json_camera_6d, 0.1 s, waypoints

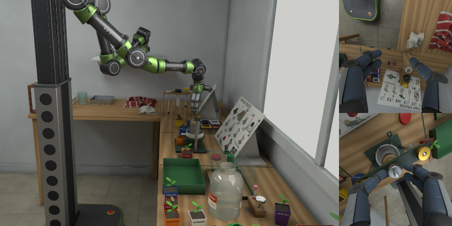R 148 -22 1671, -11 99 5, -32 2 -95, 36, tips 0 -28 145, 12 26 147, -12 25 146. L -184 -340 2148, -3 96 27, -4 -27 96, 60, tips 0 39 145, 12 -38 147, -12 -38 146. Base. Camera 1451, 3 -96 -27
{"right": {"position": [0.148, -0.022, 1.671], "rotation": [0.941, 0.122, -0.316, -0.320, 0.017, -0.947], "gripper": 0.036, "thumb": [0.000, -0.028, 0.145], "index": [0.012, 0.026, 0.147], "middle": [-0.012, 0.025, 0.146]}, "left": {"position": [-0.184, -0.340, 2.148], "rotation": [-0.999, -0.016, -0.045, -0.039, -0.270, 0.962], "gripper": 0.060, "thumb": [0.000, 0.039, 0.145], "index": [0.012, -0.038, 0.147], "middle": [-0.012, -0.038, 0.146]}, "base": [0.000, 0.000, 0.000]}

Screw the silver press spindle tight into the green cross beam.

{"right": {"position": [0.147, -0.024, 1.671], "rotation": [0.940, -0.058, 0.335, 0.338, 0.049, -0.940], "gripper": 0.036, "thumb": [0.000, -0.028, 0.146], "index": [0.012, 0.026, 0.147], "middle": [-0.012, 0.026, 0.146]}, "left": {"position": [-0.184, -0.339, 2.148], "rotation": [-0.999, -0.018, -0.043, -0.037, -0.268, 0.963], "gripper": 0.061, "thumb": [0.000, 0.039, 0.146], "index": [0.012, -0.038, 0.146], "middle": [-0.012, -0.039, 0.146]}, "base": [0.000, 0.000, 0.000]}
